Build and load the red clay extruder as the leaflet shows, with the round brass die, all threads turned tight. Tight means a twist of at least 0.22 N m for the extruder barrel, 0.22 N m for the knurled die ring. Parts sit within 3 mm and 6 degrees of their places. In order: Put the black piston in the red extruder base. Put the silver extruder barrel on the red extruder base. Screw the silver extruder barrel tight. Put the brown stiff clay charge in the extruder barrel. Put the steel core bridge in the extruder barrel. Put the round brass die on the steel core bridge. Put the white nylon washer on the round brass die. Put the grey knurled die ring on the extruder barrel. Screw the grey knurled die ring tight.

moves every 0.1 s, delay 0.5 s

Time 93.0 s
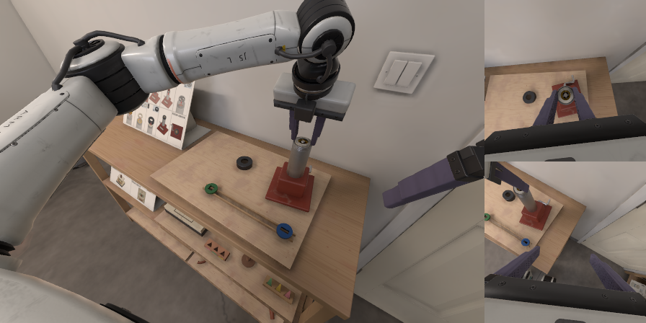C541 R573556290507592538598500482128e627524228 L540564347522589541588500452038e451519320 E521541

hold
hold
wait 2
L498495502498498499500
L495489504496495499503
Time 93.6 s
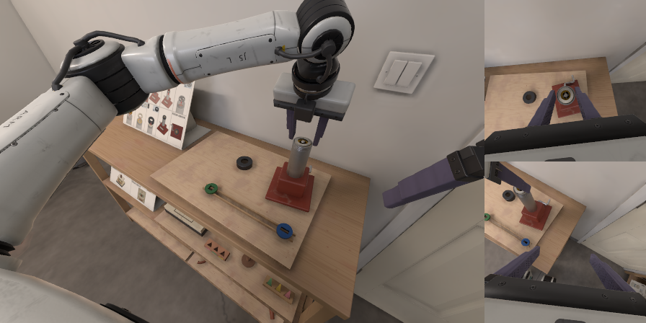C541 R573556290507592538598500482128e627524228 L540564347522589541588500452050e451519320 E521541

L489483507494490498500
L484479511493487497508
L480482515492485497500
L476489518491484497509
L473497520491483498500
L472504522492483498508
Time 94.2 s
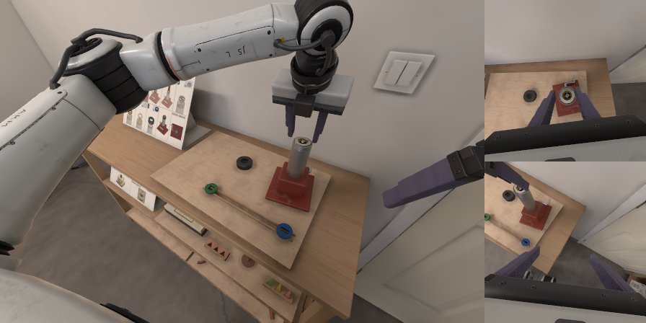C541 R573556290507592538598500482128e627524228 L539561348521590539589498455050e451518319 E521541

L472510522492483498500
L473515520492483499504
L477521517493483500500
L481525514493483500500
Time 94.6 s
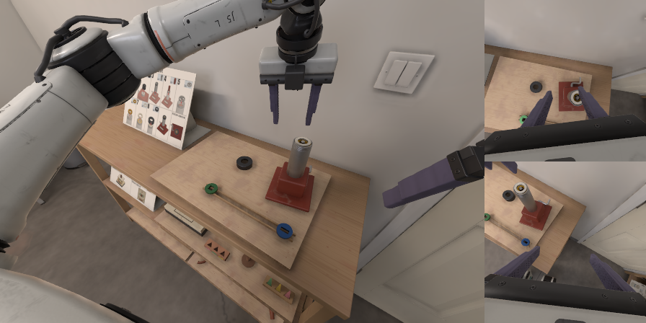C541 R573556290507592538598500482128e627524228 L532554353518593533596491474066e448516319 E521541

L484530511493483500500
L486534509493483500500
L488537508493483500500
L489538507493483501500
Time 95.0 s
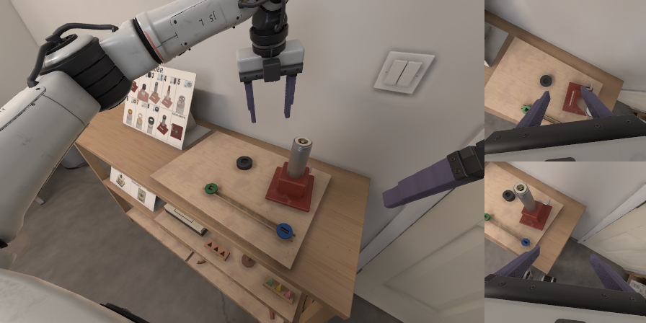C541 R573556290507592538598500482128e627524228 L519557363514596524599486502079e444518320 E521541

L490538506494483501500
L490537506494483502500
L490536507494483502500
L491534506495484502500
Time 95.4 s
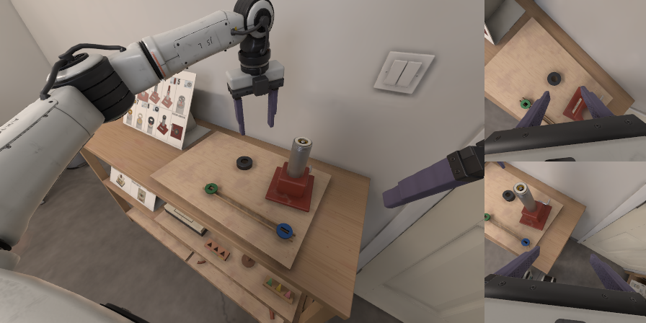C541 R573556290507592538598500482128e627524228 L510571369508599515594488533079e443524321 E521541

L493526504497488502500
L496515503499493501500
L498507501500497501500
hold
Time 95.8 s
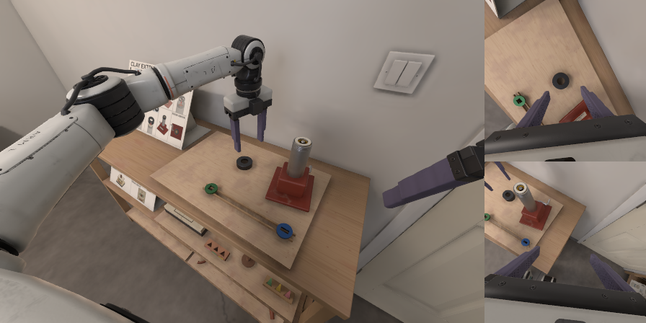C541 R573556290507592538598500482128e627524228 L505588372503600506582494557079e445532322 E521541

L500500500500500500500
hold
hold
L500502500
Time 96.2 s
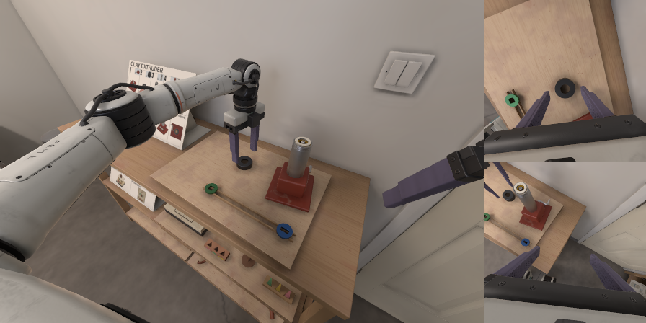C541 R573556290507592538598500482128e627524228 L502600374500600500570500572079e448537322 E521541

L500505500
L500510500
L500514500
L500515500
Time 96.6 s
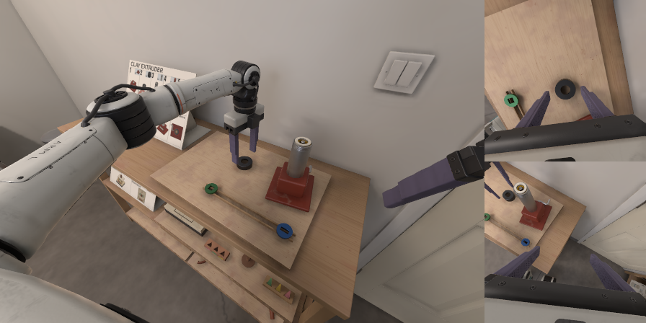C541 R573556290507592538598500482128e627524228 L502600374500600500569500572079e448537322 E521541

L500514500
L500511500
L501507500
L501503500
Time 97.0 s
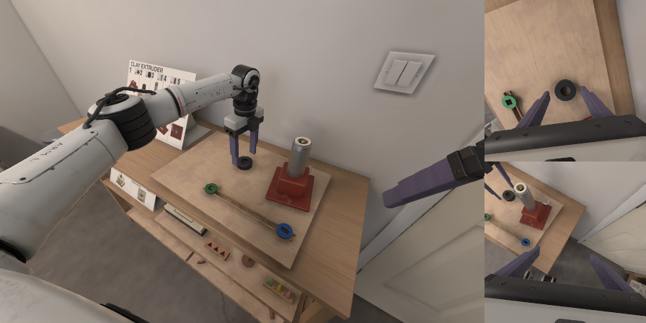C541 R573556290507592538598500482128e627524228 L502603374500600500569500572079e448538322 E521541

hold
hold
L500500500500500500460
L500500500500500500460
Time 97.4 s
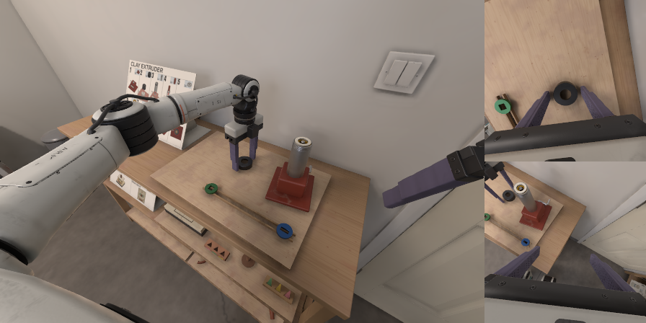C541 R573556290507592538598500482128e627524228 L502609374500600500569500572079e448541322 E521541

L500500500500500500460
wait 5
L500500501500500500460
L500500500500500500490
L500499500500500500490
L499499500500500500490
